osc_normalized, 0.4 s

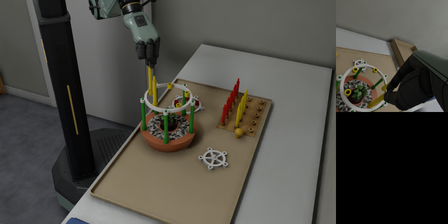R 134 -498 310, 1 -5 -100, 11 -99 5, 0, tips 20 45 149, 22 66 151, 8 54 76, -13 52 67. Base. Camera -198 -1506 907, 29 74 -60, 93 -37 0

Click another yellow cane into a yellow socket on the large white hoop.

[-0.001, 0.006, -0.106, 0.000, 0.000, 0.000, 1.00, 0.005, 0.045, -0.014, 0.011, -0.048, -0.019, 0.000, 0.000, 0.000, 0.000, 0.000, 0.007, 0.000, 0.000, 0.000]
